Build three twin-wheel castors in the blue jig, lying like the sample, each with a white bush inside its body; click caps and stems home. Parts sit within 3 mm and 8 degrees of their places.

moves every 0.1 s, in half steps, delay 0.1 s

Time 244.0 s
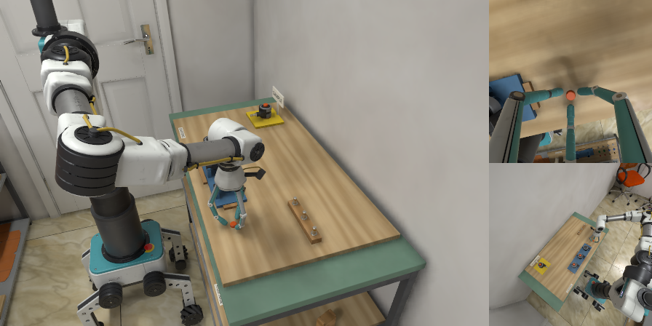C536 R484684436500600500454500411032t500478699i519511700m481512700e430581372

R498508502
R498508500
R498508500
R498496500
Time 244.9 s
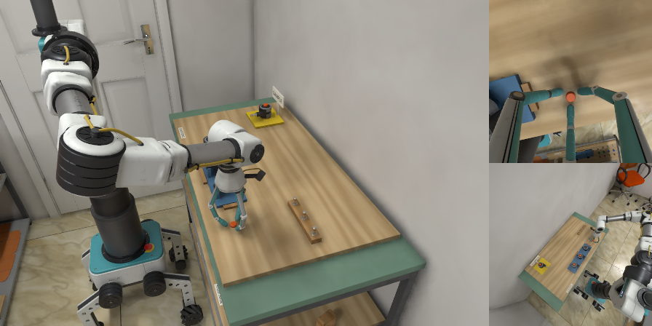C536 R484686436500600500455500411032t500478699i519511699m481511700e430581372

Rt500504500i496498500m504497500
Rt500505500m505497500
Rt500505500i496498500m505497500
Rt500505500i496498500m505497500
Rt500505500i496498500m505497500
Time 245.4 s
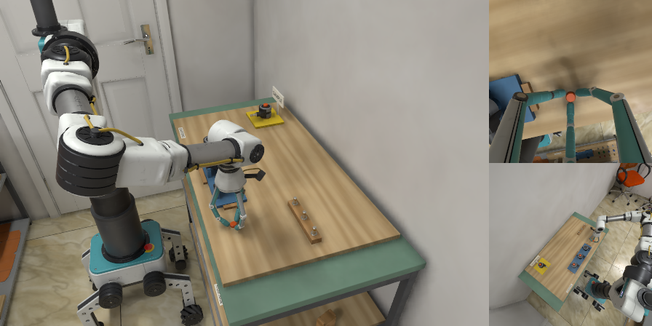C536 R484686436500600500455500411021t500483699i515509699m486508700e430581372

Rt500505500i496498500m505497500
Rt500502499i496498498m505497498
Rt500506497i491494496m510494495
Rt500507497i489493496m512493495
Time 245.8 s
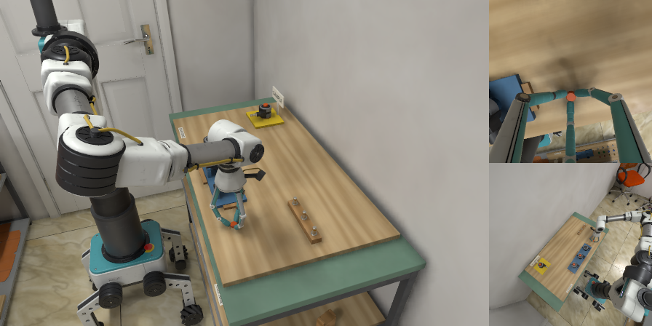C536 R484686436500600500455500411017t500486699i514508700m488507700e430581372

Ri489495496m510495496
R497498503
hold
hold
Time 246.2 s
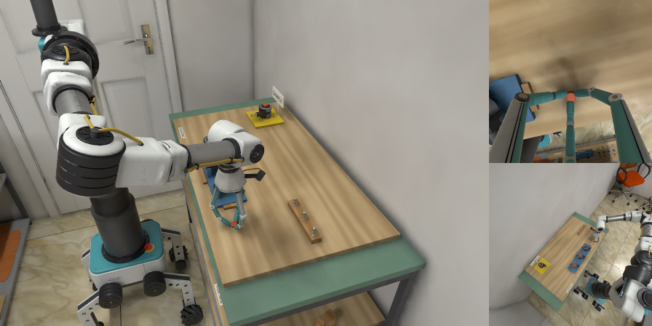C536 R484686436500600500455500411015t500486699i513507699m488506699e430581372

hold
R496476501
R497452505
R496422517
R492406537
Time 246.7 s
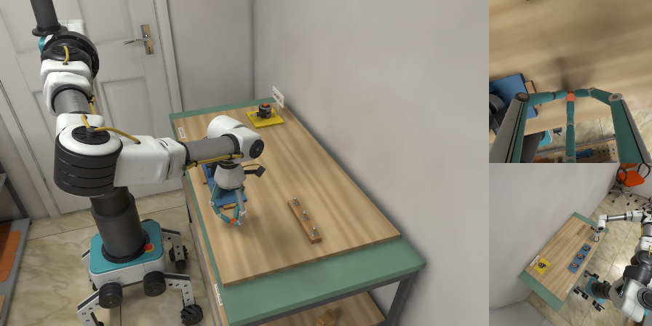C536 R483681436500600500455500411015t500486699i513507699m488506699e429581371

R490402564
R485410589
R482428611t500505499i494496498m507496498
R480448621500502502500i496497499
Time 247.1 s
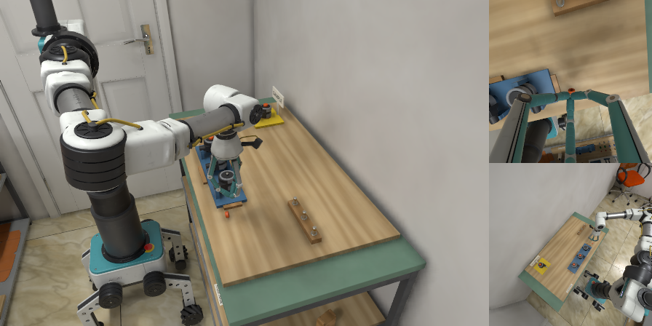C536 R482665448501600500455500411000t500492697i506503696m495502697e433579373

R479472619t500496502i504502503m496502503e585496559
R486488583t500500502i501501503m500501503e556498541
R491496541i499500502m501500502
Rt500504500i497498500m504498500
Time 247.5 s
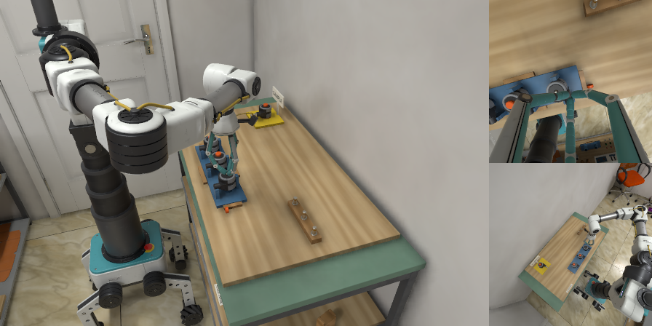C536 R479660466500600500454500411004t500491699i508504699m494503700e447579383

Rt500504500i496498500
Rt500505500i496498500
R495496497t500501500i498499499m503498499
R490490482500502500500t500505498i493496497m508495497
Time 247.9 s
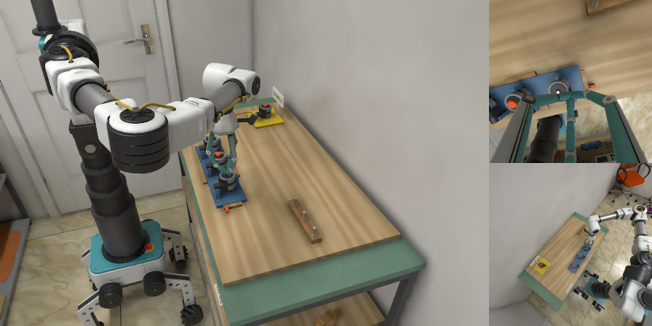C536 R479660466500600500454500411000t500494700i506503700m495503700e448579384

R481494461500506500500
R471514435500510500500
R465544424500512500500
R468574431500510500500
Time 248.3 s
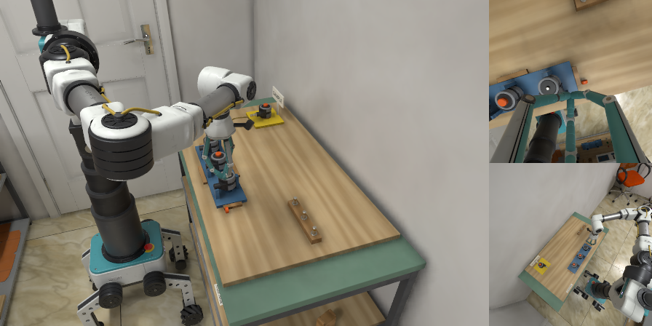C536 R476661458500600500450500413000t500494700i505503700m496503700e442579379

R477588452
R488582474
R493564489498502498500
R496534499
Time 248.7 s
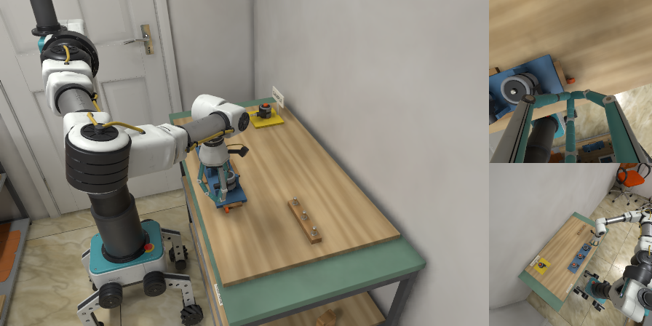C536 R472676450500600500447500415000t500494700i505503700m496503700e433581373

hold
R498500502500500500500
R498498500
hold
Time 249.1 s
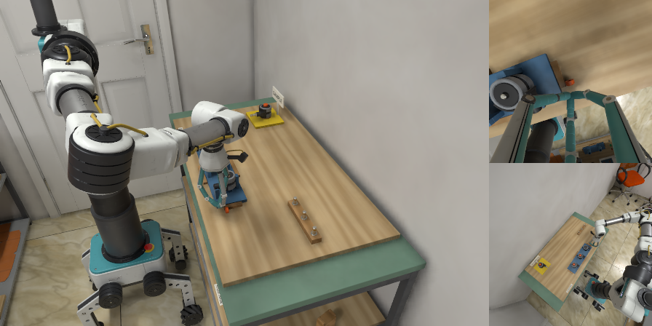C536 R472679450500600500447500415000t500494700i505503700m496503700e434582374

hold
R502502502
R507508503
R507514503m507496497
R502516502
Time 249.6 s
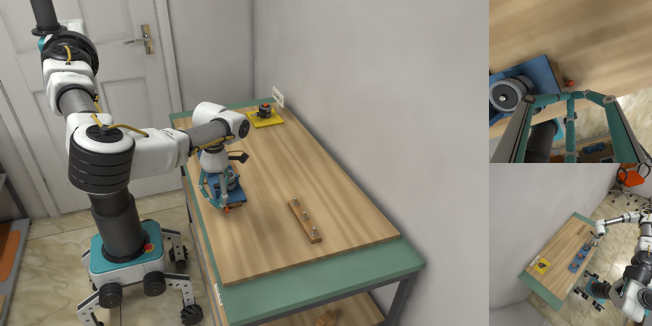C536 R473680450500600500447500415000t500494700i505503700m496503700e434582374

R498516500t500504498
R496514501
R498510502
R502504502
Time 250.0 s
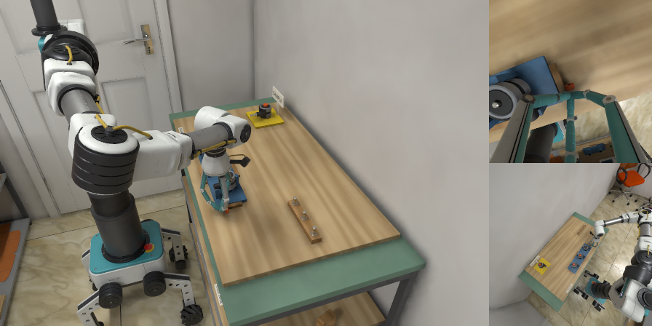C536 R473683450500600500447500415000t500494699i505503700m496503700e435583375

R504498501
R504496501
R505494503
R505494503
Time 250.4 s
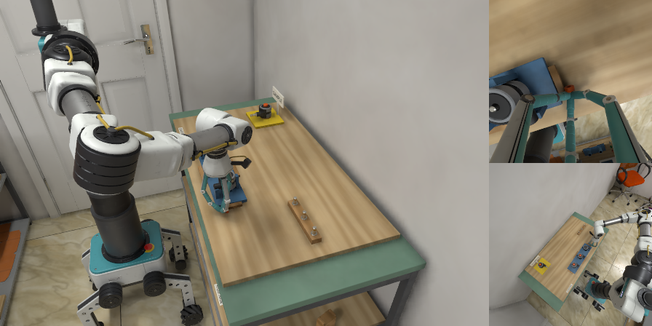C536 R474684450500600500447500415000t500494699i505503700m496503700e436583375

R507494503
R506494501
R506494501t500508497i489494495m512494495
R506492501t500509497i488493495m513493495
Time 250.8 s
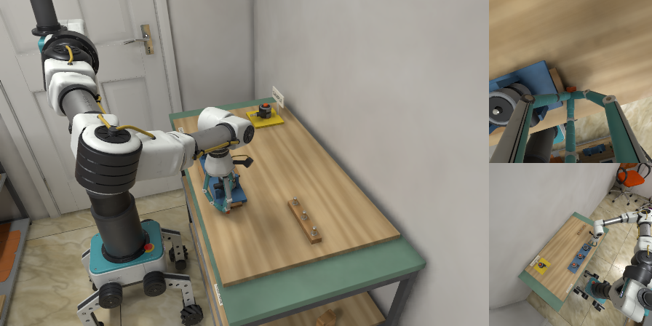C536 R476683450500600500447500415000t500494699i505503700m496503700e436583375

R506492501t500509497
R506492501
R502488502m513492494
R500482502
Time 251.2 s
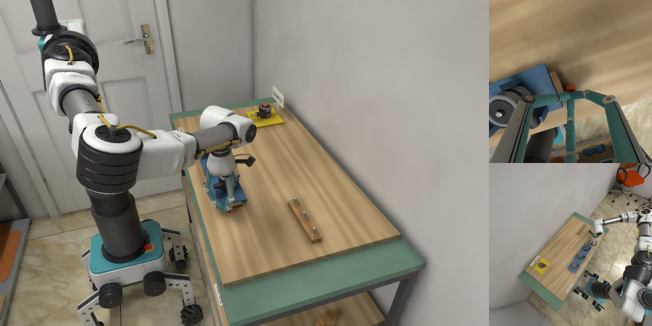C536 R477682450500600500447500415000t500495699i505502700m496503700e437583376

R498476500t500505498i492496497m508495496
R496476501t500504499i494497498m507496497
R496482501
hold
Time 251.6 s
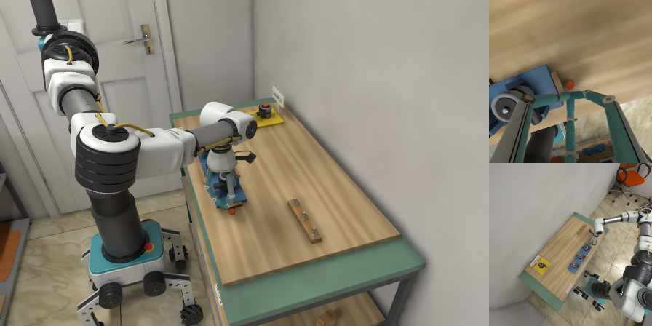C536 R477679449500600500447500415000t500494699i505503700m496503700e436582375

hold
Rt500504498
Rm507497497
R500498502500502498500i494497497
R510498500502512498500t500499499i499500498m501500498
R520498498502524498500t500489500i508505499m491505499
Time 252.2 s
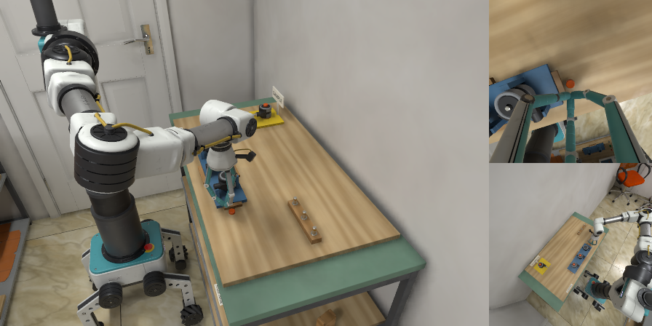C536 R477678449500600500446500416000t500494699i505503700m496503700e436582375

R523506495500528500500t500484501i514508500m485509500
R520514496500524500500t500487501i513507501m486508501
R512514497500514500500
hold
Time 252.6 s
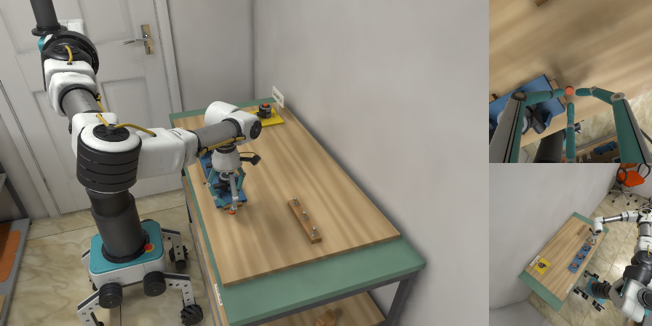C536 R481679449500600500435500424029t500479699i518510699m482511700e437582376

Ri500501500
Rm500499500
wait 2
R498500502
R498504502
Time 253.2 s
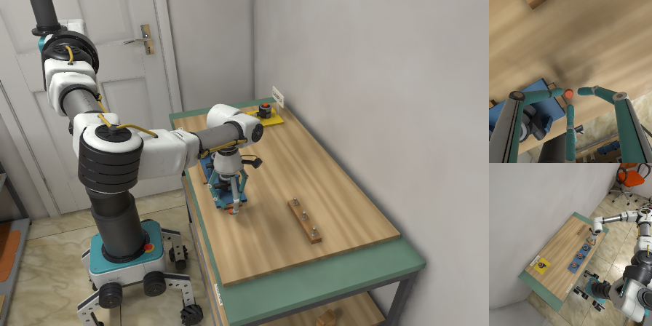C536 R482681448501600500433501426033t500477699i519511699m480511700e437583376

R498506502
R496508501
R496506501
R496508501
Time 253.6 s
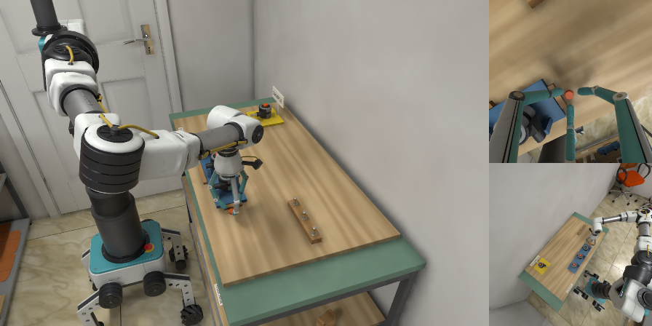C536 R482682449501600500433501426033t500477699i519511699m480511700e437583376

R498508502498502500500
R498508502
R498508502
R496508501e500494498
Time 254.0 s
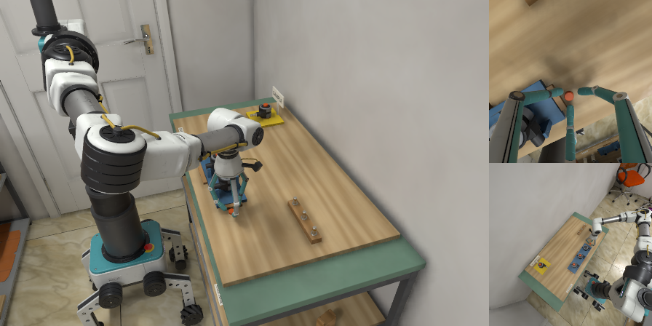C536 R482684449500600500432500426033t500477699i519511699m480511700e438584377

R496508501
R497506503
R498506502
R498506500
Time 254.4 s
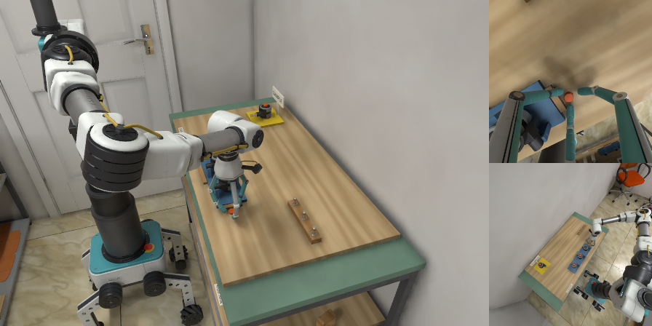C536 R482686449500600500432500426033t500477699i519511699m480511700e439583377

R498498500
hold
hold
hold
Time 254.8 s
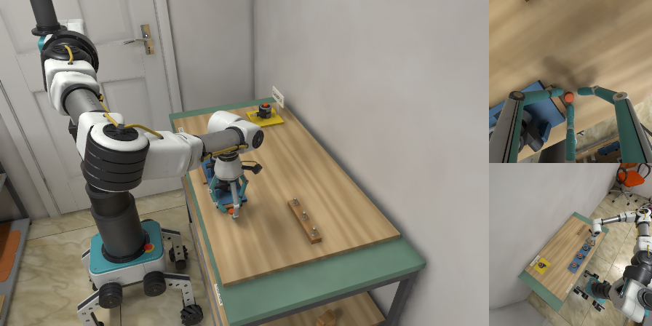C536 R482686449500600500432500426032t500477699i519511699m480511699e439583377

hold
hold
R498496500m501500500
R498496498
R499496496
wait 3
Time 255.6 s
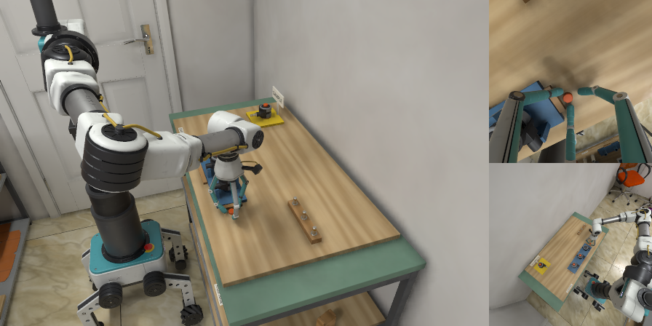C536 R482686448500600500432500426032t500477699i519511699m481511700e438583377

R497498503
R497498507
hold
R497498505
hold
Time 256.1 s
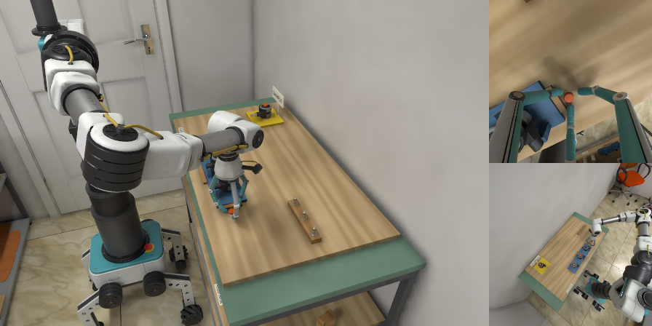C536 R482686449500600500432500426032t500477699i519511699m481511700e439583377

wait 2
Rt500503500i498499500m503498500
Rt500505500i496498500m504497500
Rt500505500i496498500m504497500
Rt500505500i496498500m505498500
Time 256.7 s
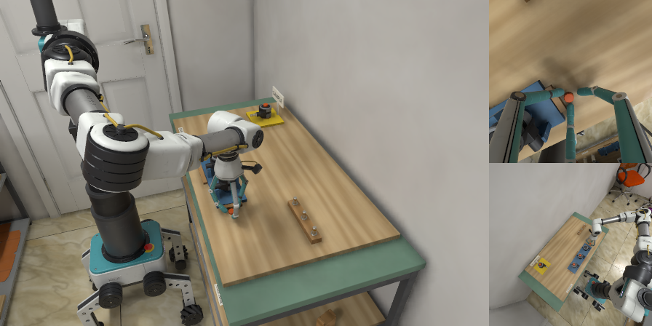C536 R482686449500600500432500426027t500480699i518510699m484509700e439583377

Rt500505500i496497500m505498500
Rt500501500i496497500m501500500
Rt500499500i496498500
Ri496498500
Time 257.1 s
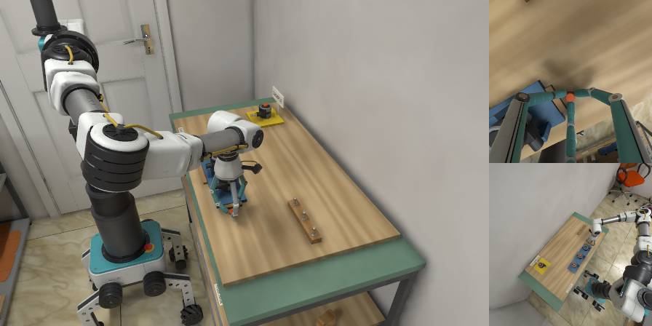C536 R482686449500600500432500426018t500484700i513507699m487508700e439583377

Rt500504499i498499499m504497499
Rt500509498i493496497m510494497
Rt500510497i490494496m512493496
Rt500506498i493496497m508495497
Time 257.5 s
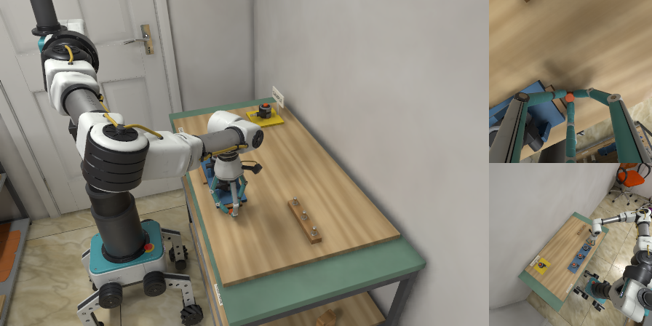C536 R482686449500600500432500426016t500485700i511506699m487508700e439583377

hold
hold
R498478502
R497454505500498500500
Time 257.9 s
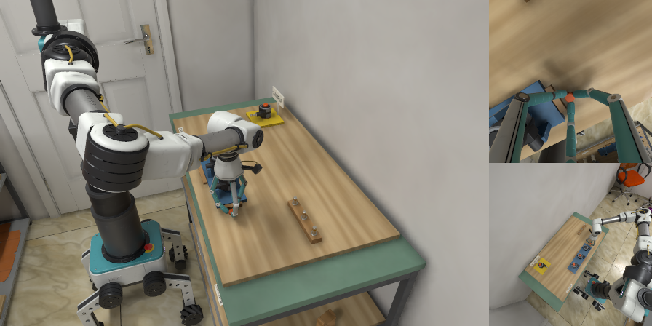C536 R482686449500600500432500426015t500485699i511506699m488508700e439583377

R497422515500496500500
R492404528500492500500
R490398556500484500500
R483408580500476500500
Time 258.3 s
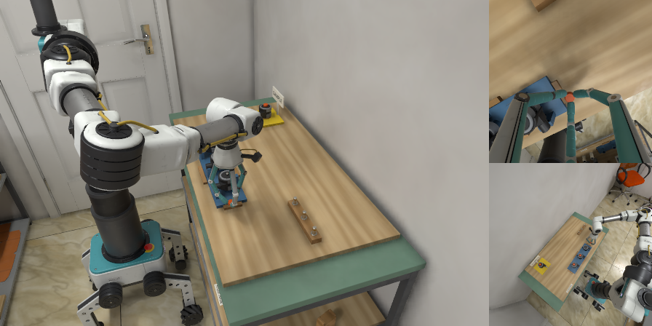C536 R482675451501600500434500425015t500485699i511506699m488508700e438581376

R481432600500470500500
R482460604500468502500e572496558
R484492585500474502500
R488514558500482502500
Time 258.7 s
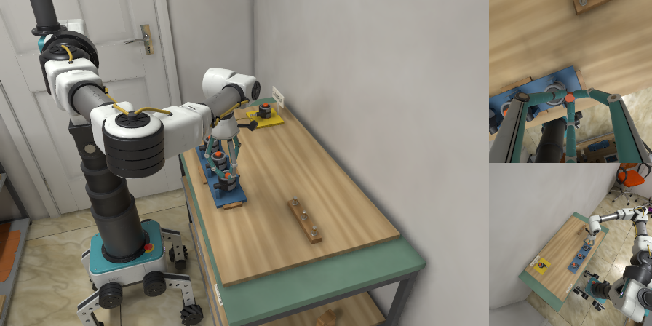C536 R479662466501600500447501415015t500485699i511506699m488508700e448580384

R492518528
hold
hold
hold
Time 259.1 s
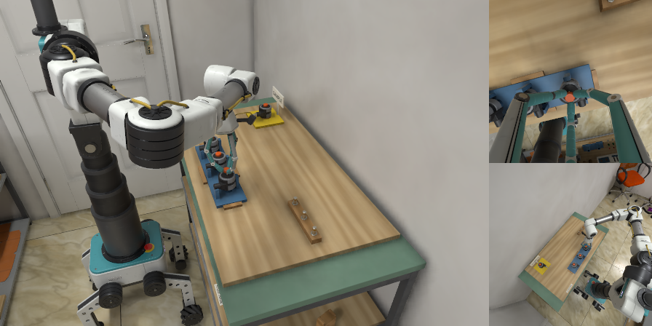C536 R478664474500600500454500411015t500485699i511506699m488508700e454581389

hold
R498498500500500498500i493497498m508495497
R500500498
R500504498
R500506498
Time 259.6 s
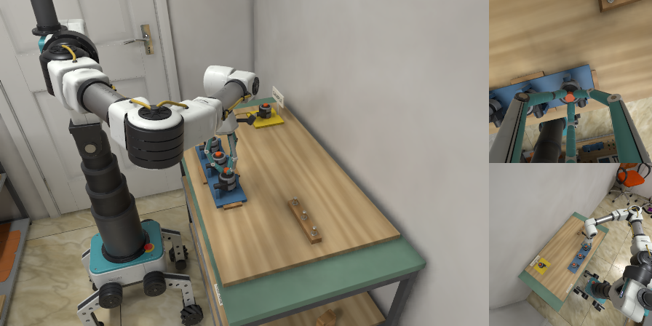C536 R478664473500600500454500411015t500485699i511507699m488508700e454581389

R498508500
R498508502
R497508503
R498506502
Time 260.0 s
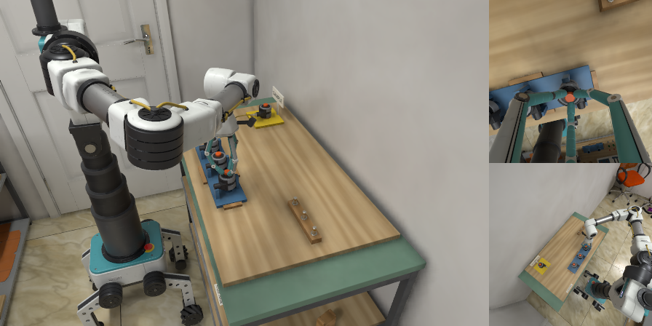C536 R478666473500600500454500411015t500485699i511507699m488508700e454581389

R498504500
hold
hold
hold
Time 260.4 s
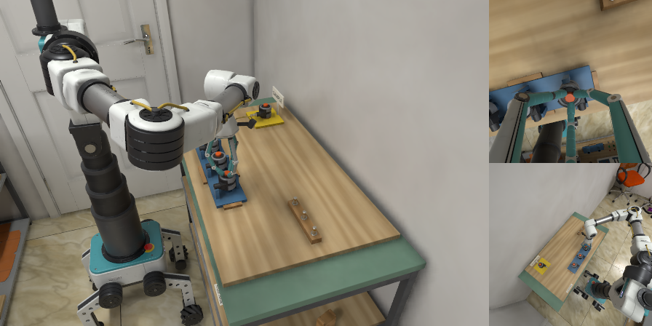C536 R479667473500600500454500411015t500485699i511507699m488508700e454582389

Rt500503499i497498499m505498498
Rt500501500i500500501m500500501
Rt500499500i501501500m499500500
Rt500498500i501501500m499500500
Rt500498499i502501499m498501499
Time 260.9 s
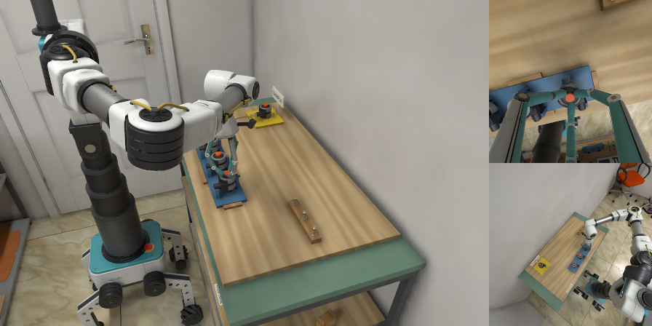C536 R478667473500600500454500411018t500484700i512507700m487509700e454582389

Rt500498500
Ri502501500m498501500
Ri502501500m499500500
R497494503
R497488503i502500500m500499500
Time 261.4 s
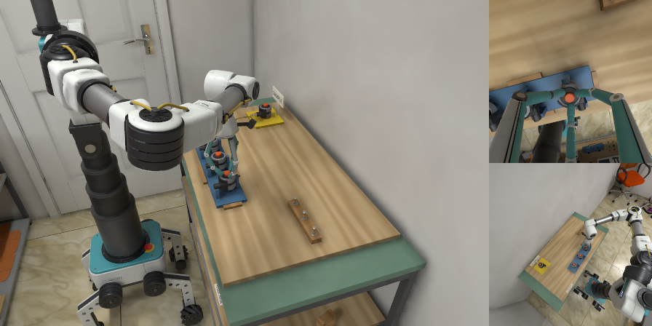C536 R478667473500600500454500411023t500481699i514509699m484510700e454582389

R495482505
R495480505
R497484505
R497490503
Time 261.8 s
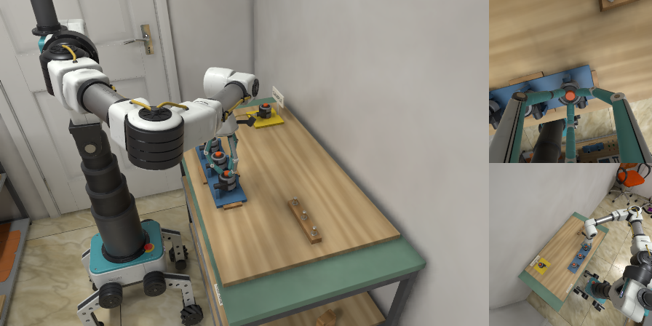C536 R478665473500600500454500411024t500481699i516509699m484509700e454581389

hold
hold
hold
Rt500503500i498499500m502498500
Rt500505500i496498500m504497500
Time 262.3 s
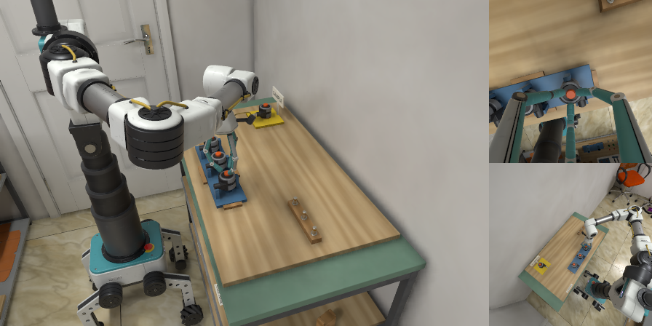C536 R478664474500600500454500411024t500482699i516509699m484509700e454581389

Rt500505500m504497500
Rt500505500i496498500m505498500
Rt500505500i496498500m505498500
Rt500505500m505498500
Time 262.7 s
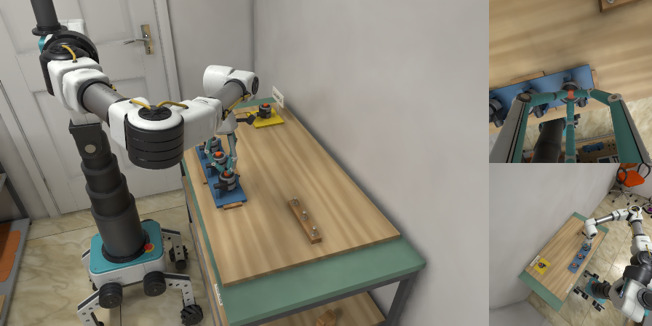C536 R478664473500600500454500411011t500489699i511506699m490506700e454581389

Rt500505500i497498500m504497500
Rt500505500i497498500m504497500
Rt500505500i497498500m504497500
Ri496498501
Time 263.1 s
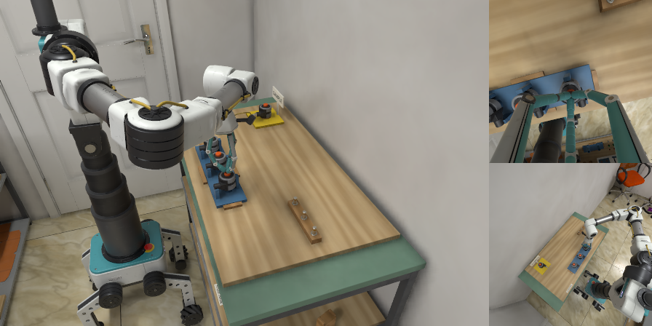C536 R478664473500600500454500411001t500494700i507504699m495503700e454581389

Ri496498500
R498500500i498499499
R498504500t500507498i494496497m508495497
R498508500t500507497m508495496
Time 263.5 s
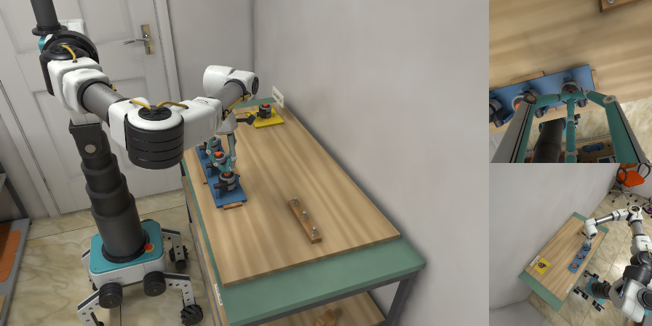C536 R478664473500600500454500411000t500495700i506504700m495504701e454581389

R498508502
R498510502t500508497i492495497m510493496
R498514502t500513495i485491493m516489493
R498516500t500516494i482489492m520487491
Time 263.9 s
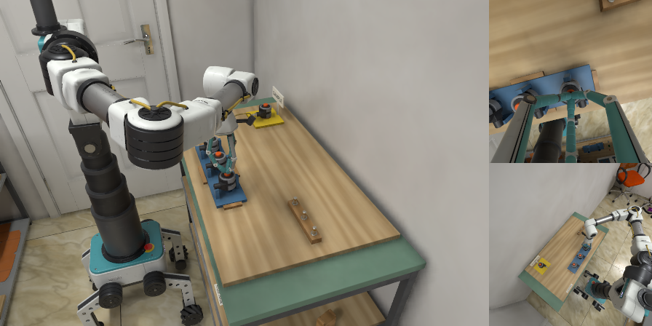C536 R478665474500600500454500411000t500496700i506504699m496504700e454581389

R500518500
R500518500498500500500
R500516500
R500512498
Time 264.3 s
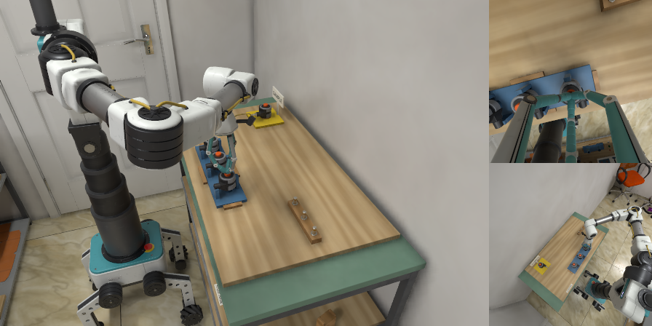C536 R478665474500600500454500411000t500497699i505503699m496504699e454581389

R500506498
R498498498
R498494498
R498494500
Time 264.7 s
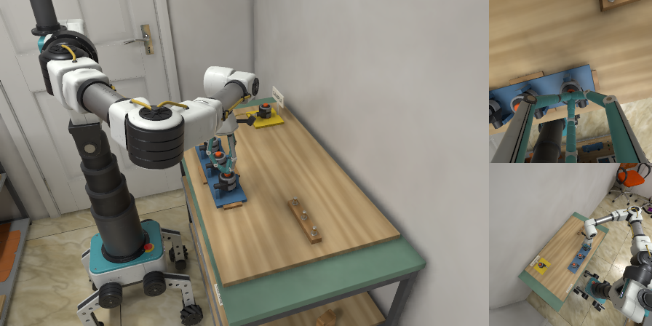C536 R478665474500600500454500411000t500497699i505503699m496504700e454581389

Ri483490492
hold
hold
hold
hold
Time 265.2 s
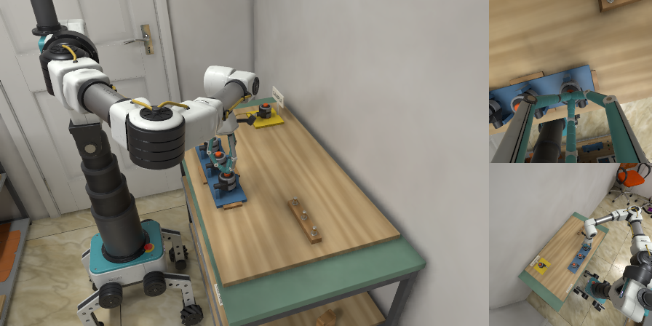C536 R478665473500600500454500411000t500497699i505503699m497504700e454581389

R505482495t500512495i485491493m516489492
R517468486t500501498i495497497m505495496
R542462466t500489499i507504499m492503499
R562466449t500485500i511507500m487507500
R583476432t500488501m489507501
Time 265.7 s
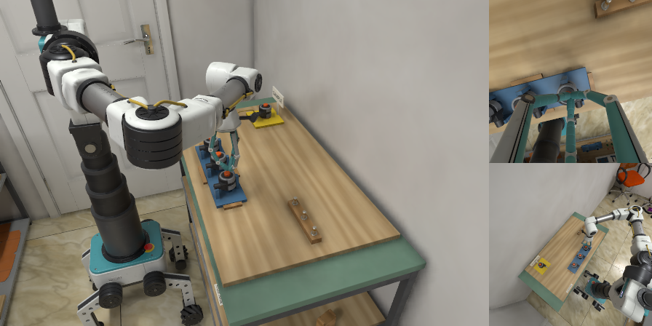C536 R481661471500600500454500411001t500493699i506503698m495503699e453580388

R591484422i505503501e474488477
R597492419
R599496419t500501500m500499500
R599502421
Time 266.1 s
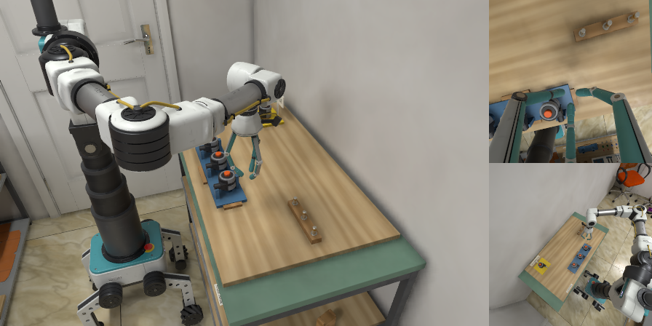C536 R497658458500600500454500411025t500481699i516510699m484510700e449578384

R597506419
R597510419
R597514421
R597518421
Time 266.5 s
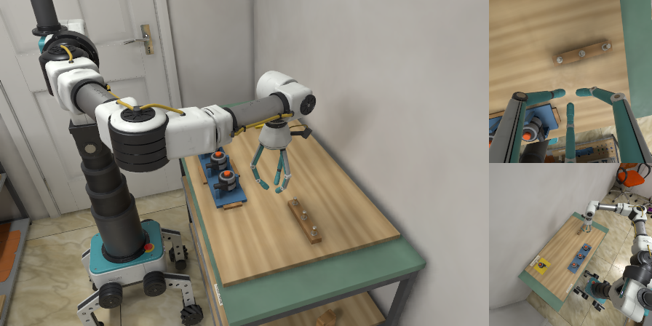C536 R515659443499600500454500411024t500482699i516510699m484509700e449579384

R593524422
R586532428
R576540438
R552544458e527514529
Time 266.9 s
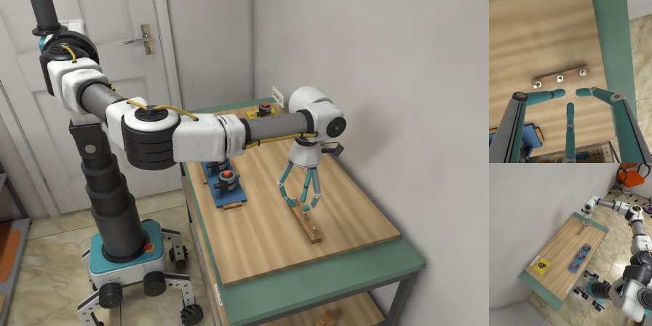C536 R533664429499600500454500411024t500482699i516510699m484509700e454581389

R529544475
R510528490
R502512498
hold
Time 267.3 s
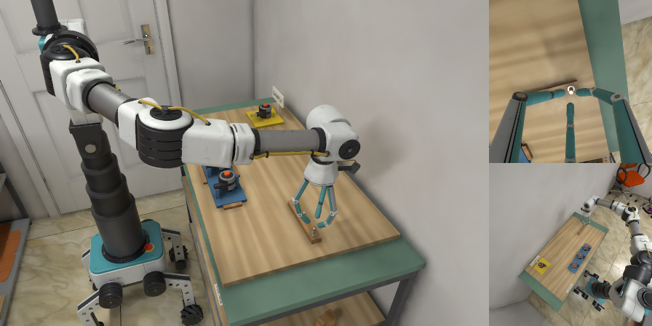C536 R540671423500600500454500411024t500482699i516510699m484509700e457583393

hold
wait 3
R497496503
hold
hold
